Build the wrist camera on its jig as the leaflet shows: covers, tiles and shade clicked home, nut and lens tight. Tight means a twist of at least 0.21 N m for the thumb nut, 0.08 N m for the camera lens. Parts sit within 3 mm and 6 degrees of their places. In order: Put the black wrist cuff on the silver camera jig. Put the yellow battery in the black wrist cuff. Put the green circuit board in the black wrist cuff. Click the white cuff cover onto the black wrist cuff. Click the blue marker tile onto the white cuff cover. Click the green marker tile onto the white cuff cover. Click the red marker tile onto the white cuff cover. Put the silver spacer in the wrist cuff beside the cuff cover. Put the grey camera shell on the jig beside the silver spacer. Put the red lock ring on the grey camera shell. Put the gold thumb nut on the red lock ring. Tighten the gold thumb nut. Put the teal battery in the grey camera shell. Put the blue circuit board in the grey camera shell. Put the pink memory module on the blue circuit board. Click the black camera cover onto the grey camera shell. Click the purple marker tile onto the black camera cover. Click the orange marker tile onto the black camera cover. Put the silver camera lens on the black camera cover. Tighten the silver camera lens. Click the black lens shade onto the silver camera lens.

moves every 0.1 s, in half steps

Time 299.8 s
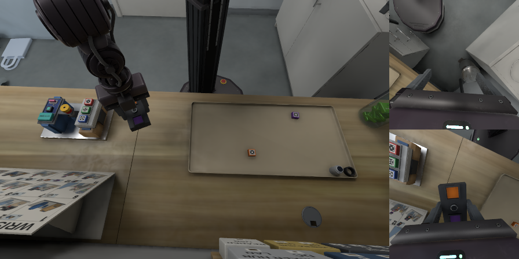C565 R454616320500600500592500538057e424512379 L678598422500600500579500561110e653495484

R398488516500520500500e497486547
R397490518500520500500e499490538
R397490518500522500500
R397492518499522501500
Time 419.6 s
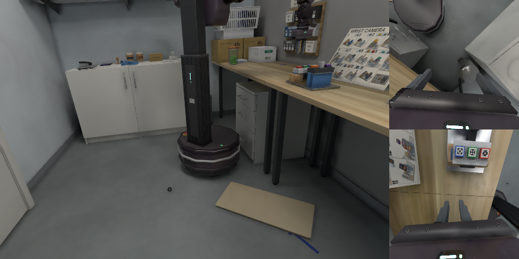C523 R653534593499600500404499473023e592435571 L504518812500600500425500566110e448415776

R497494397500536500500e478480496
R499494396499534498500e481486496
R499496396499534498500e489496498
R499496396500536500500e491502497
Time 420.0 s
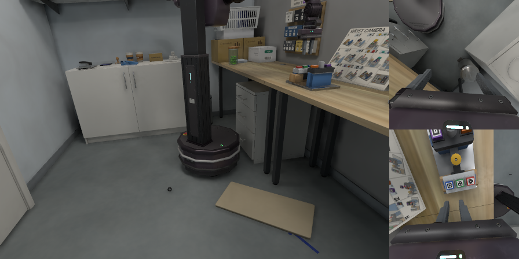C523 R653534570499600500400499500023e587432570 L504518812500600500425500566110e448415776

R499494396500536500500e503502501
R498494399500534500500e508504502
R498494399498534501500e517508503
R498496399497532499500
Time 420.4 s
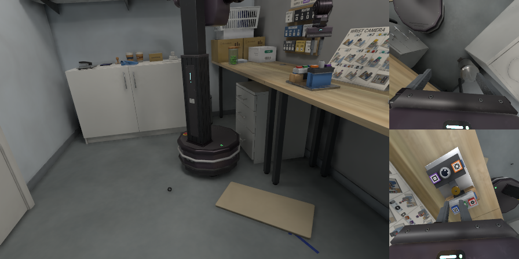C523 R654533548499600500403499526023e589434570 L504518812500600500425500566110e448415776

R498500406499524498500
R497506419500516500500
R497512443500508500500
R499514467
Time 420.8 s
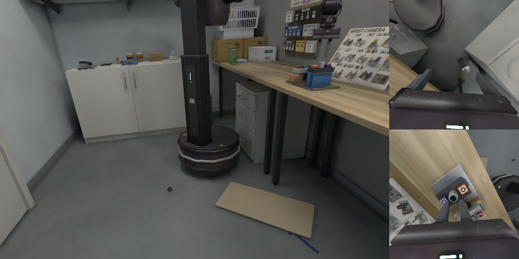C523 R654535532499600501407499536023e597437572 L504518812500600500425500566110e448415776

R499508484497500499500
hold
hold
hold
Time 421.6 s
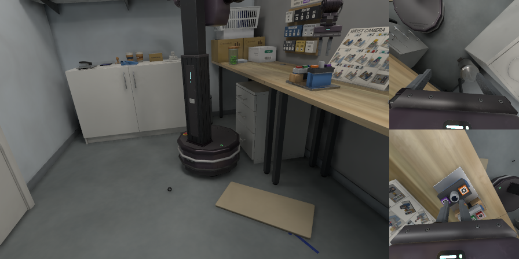C523 R654531532499600500407499536023e597436572 L504518812500600500425500566110e448415776

R495448552
R494462579502496499477
R494480597502488499500
R495494601500480500500e472474498
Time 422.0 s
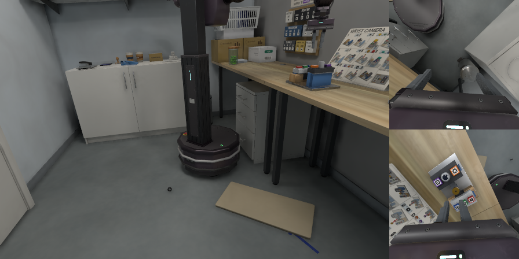C523 R653524550500600500405500530023e587430570 L504518812500600500425500566110e448415776

R494500604501474502500e485468503
R493502605501470502500
R494500604502468499500
R493500602502466499500
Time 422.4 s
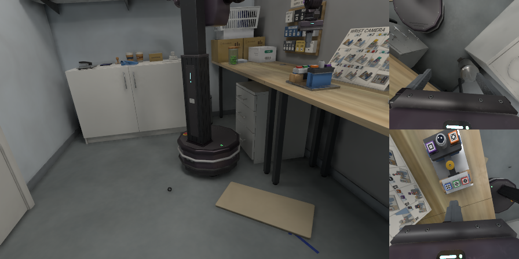C523 R652524573500600499400500507000e584425570 L504518813500600500425500566110e448415776

R493502602503466501500
R494504604501464502500
R496506603500464500500e528508505
R496506603500466500500e533512506
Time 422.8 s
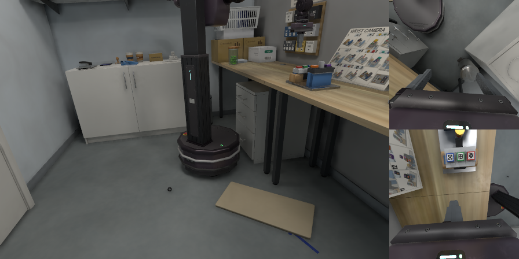C523 R651526596500600499402499480000e588425571 L504518813500600500425500566110e448415776

R496506603503466501500e540516509
R495510601503466501500e548516513
R495510601502466499500e553518517
R496512603500464500500
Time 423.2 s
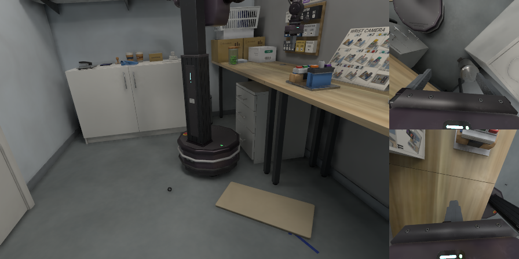C523 R650528619500600500410500455000e598429574 L504518813500600500425500566110e448415776

R496512603500464500500
R496514603500466500500
R495514601500466500500
R496512600502466499500
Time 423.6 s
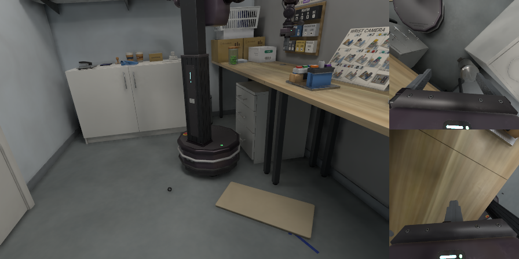C523 R650531642499600499426499433000e614434582 L504518813500600500425500566110e448415776

R498512602503464501500
R498514602500464500500
R495514601500466500500
R495512601502466499500
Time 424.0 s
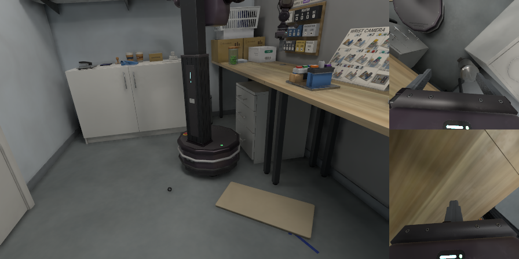C523 R649534661499600500443499418000e628442595 L504518813500600500425500566110e448415776

R496512603502466499500
R498512602500466500500e551532591
R496514600500466500500e545522596
R498512602502466499500
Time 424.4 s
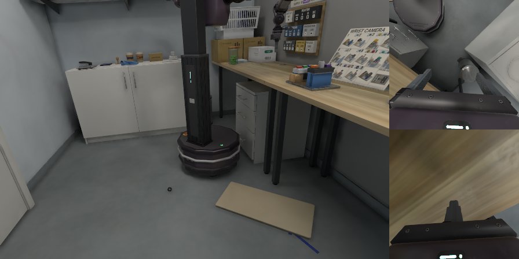C523 R649538687499600500470499405000e639449615 L504518813500600500425500566110e448415776

R495512601502470499500e530508603
R495512598500476500500e524494605
R497510594502484499500e516492603
R497510580502490499500e507498588
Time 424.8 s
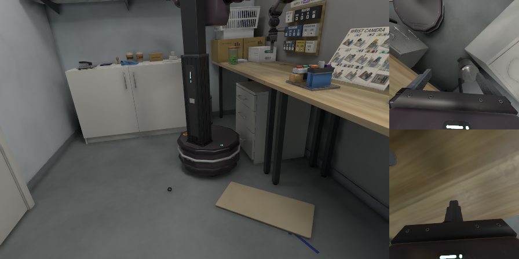C523 R648540709499600500486500401000e644449636 L504518813500600500425500566110e447415776

R498508560
R498504536500498500500
R497500514
hold
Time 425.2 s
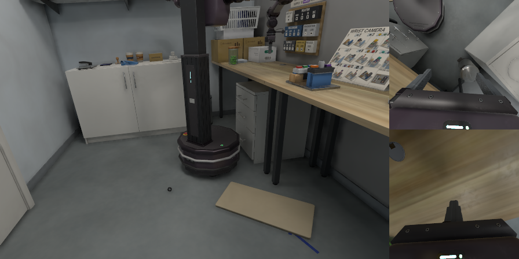C523 R648542716499600499487499401000e644449646 L504518813500600500425500566110e447415776

R501498497502500499500
hold
B499500499
B496502494
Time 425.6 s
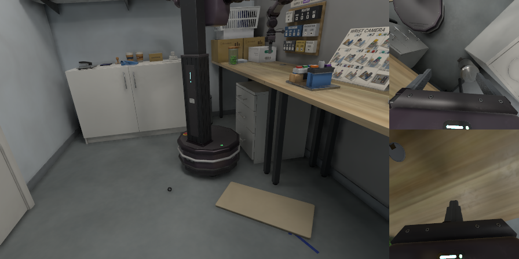C523 R648541715499600500487500401000e644449646 L504518813500600500425500566110e447415776

B491504487
B487506480
B483507473
B478509466
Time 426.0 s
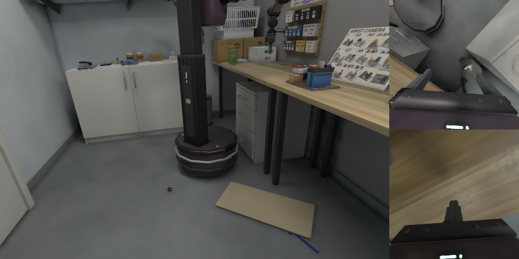C523 R645541703500600500480500402000e638449636 L508518810500600500429500571110e448415777

B474511460
B471514455
B468515449
B464517443
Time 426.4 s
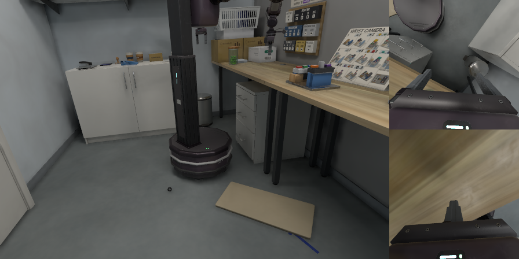C523 R635541678499600500466500406000e620449614 L515518804500600500441500580110e451415780

B461519438
B458520434
B455521431
B453523427
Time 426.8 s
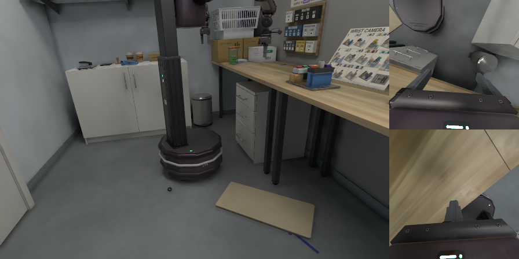C523 R616541646499600500448500415000e588449587 L524518794500600500458500591110e456415783

B452524423
B450525420
B449525419
B448526418
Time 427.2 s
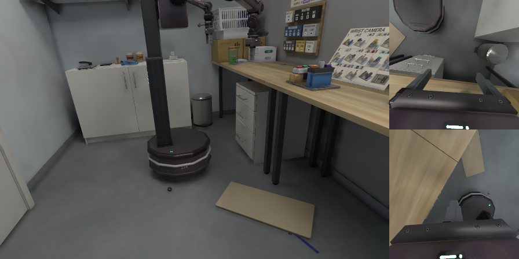C523 R584541614499600500429500430000e544449564 L532518779500600500482500598110e464415785

B448526417
B447526417
B447526417
B448526417
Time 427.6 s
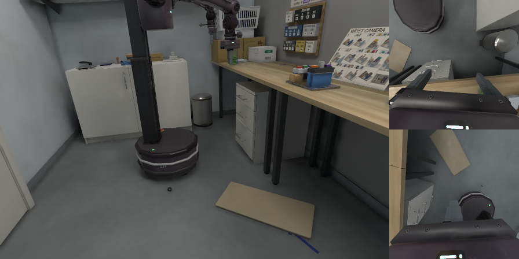C523 R545541590500600501413500450000e493449551 L535518763500600500507500600110e471415786

B449526419
B450525421
B452524424
B454523427
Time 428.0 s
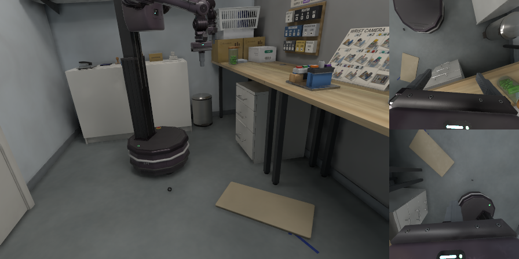C523 R503541577500600501404500472000e443449552 L535518748500600500531500595110e479415785

B456521431
B459520435
B462518439
B465517444
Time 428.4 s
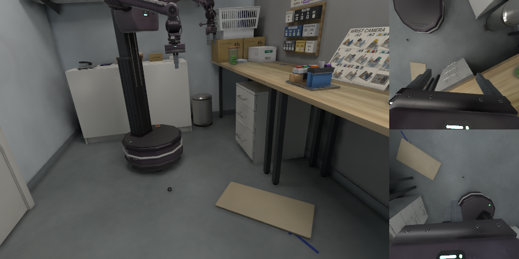C523 R467541574500600501400500492000e403449561 L532518735500600500549500587110e484415783

B468515450
B471513455
B475511461
B479509467
